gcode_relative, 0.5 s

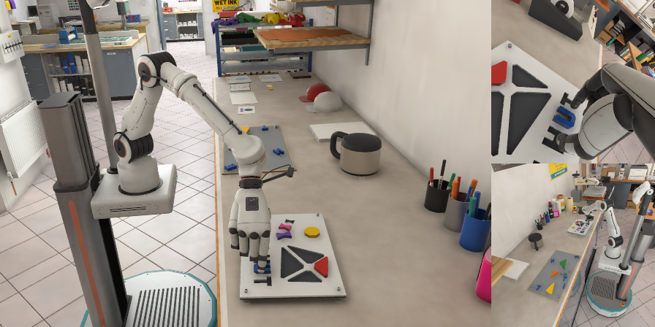R 470 -528 58, 1 -1 -100, -11 -99 0, 35, tips 21 27 177, 22 106 178, 9 62 106, -14 57 94, -30 56 84. Base. Camera 378 -1397 764, 6 90 -43, 100 -9 -4

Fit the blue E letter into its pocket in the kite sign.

G91 G1 X-9.0 Y131.4 Z16.2 A0.1 B-0.1 C-10.7 S38.6
M100 (little) -0.5 -1.1 0.8
